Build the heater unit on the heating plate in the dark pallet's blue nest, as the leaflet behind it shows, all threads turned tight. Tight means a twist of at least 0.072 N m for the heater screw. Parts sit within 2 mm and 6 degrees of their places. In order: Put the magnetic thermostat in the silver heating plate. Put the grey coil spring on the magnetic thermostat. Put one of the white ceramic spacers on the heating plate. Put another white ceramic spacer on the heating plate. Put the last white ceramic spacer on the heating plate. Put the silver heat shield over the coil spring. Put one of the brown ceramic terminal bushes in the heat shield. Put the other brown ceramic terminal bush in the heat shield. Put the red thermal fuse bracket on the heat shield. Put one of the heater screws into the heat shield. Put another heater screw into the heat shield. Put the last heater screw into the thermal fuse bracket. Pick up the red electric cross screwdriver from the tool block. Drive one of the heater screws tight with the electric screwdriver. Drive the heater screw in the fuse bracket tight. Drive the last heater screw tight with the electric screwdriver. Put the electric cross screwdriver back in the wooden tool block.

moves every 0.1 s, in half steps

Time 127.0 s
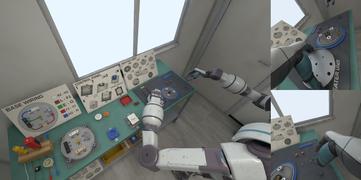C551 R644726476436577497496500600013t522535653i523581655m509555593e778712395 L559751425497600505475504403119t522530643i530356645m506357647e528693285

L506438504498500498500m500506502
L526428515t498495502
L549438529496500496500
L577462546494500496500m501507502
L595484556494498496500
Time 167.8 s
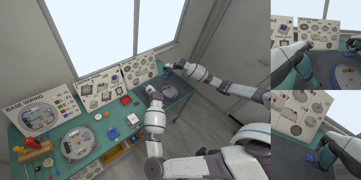C551 R595738502499600499458500591005t524540633i526577636m509554593e708706427 L554727430543582538567500426119t521541632i530343633m506342634e537707276

R571442466489514524500 L569506530483544522500
R593468454485520534500 L571504530485544524500
R605488447485522538500 L573508530487544524500
R605490447487522540500 L571506530489544526500
R603490447489522540500 L569504530491544526500
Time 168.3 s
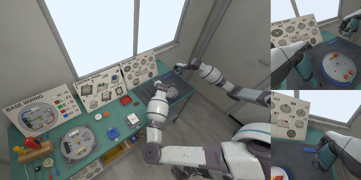C551 R616728491471595493474499596005t524540633i526577636m509554593e736715417 L572730437534593512533500406119t521541632i530343633m506342634e535701294

R603494445489522538500 L569506528493544526500
R601496445491522538500e622530405 L569508526495544526500
R597496446493520538500e624514407 L571506524497542526500e508478566
R579496456495516532500e604504419 L571506524499542526500
R559496467497512522500e572502434 L567506524501540526500
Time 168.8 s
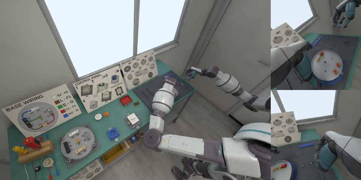C551 R640726478441581495492500600005t524540633i526577636m509554593e766721394 L589732443512599499495500400119t521541632i530343633m506342634e537696312

R530500481498506512500 L556510519503534520500
L540508515504526514500
R500500500 L520504507502514508500
L508500504
hold
